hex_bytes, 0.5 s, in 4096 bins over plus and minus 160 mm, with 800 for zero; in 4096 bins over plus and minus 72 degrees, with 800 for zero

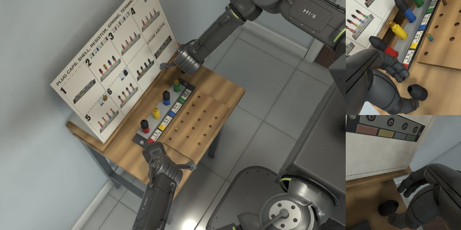R 17 1137 682, 0 100 0, 3 0 100, 36, tips 12 15 105, 20 63 106, 5 64 105, -8 33 56, -18 32 50. L -62 1137 342, 0 100 0, 36 0 -93, 36, tips 12 -15 105, 20 -64 106, 5 -64 105, -8 -34 55, -18 -32 50. Base. Camera 1189, -2 92 39, 100 2 0

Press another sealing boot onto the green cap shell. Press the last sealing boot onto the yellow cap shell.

8037FA91C80C8038038B08008008008008008008008008008008008008008008008067F69168008008008E7800800800800800800800800800800800800800800800800800800
